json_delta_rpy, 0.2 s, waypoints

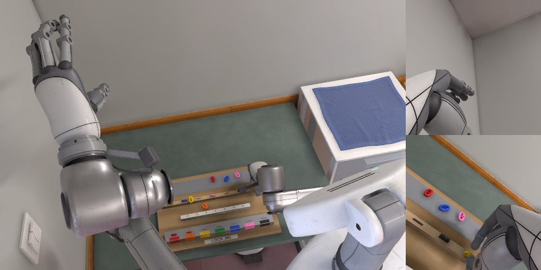R 511 -267 35, 0 0 -100, 85 -53 -1, 4, tips 17 36 122, 18 66 123, 7 47 80, -11 43 71. L 504 146 852, 77 -62 -17, -35 -19 -92, 104, tips 9 10 133, 25 -112 135, 6 -113 135, -11 -113 131. Base. Camera -7 313 1235, 52 -39 -76, -66 -75 -8

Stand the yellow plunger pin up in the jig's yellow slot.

{"right": {"position": {"x": 0.3, "y": 0.6, "z": -3.0}, "rotation": {"roll": 0.0, "pitch": 0.0, "yaw": -0.1}, "thumb": {"thumb_x": -0.1, "thumb_y": 0.2, "thumb_z": -0.1}, "index": {"index_x": -0.1, "index_y": 0.5, "index_z": 0.0}, "middle": {"middle_x": -0.1, "middle_y": 0.0, "middle_z": 0.1}, "ring": {"ring_x": 0.0, "ring_y": -0.2, "ring_z": -0.2}}, "left": {"position": {"x": 0.1, "y": 0.0, "z": 0.0}}}
